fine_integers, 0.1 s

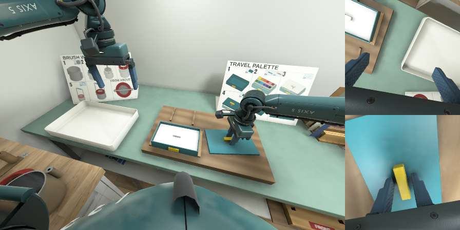R 433 -231 51, 1 -1 -100, 100 5 1, 31. L 454 219 287, 0 0 -100, 0 100 0, 110. Base. Camera 112 6 481, 73 6 -68, 8 -100 0
43283,-23075,5060,21587,22646,-23,3112,45418,21950,28728,-4,31414,-5,11000,0,0,0

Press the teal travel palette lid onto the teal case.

43292,-23073,5057,21629,22690,-127,712,45421,21952,28735,-4,31412,-7,11000,-16,-14,-1
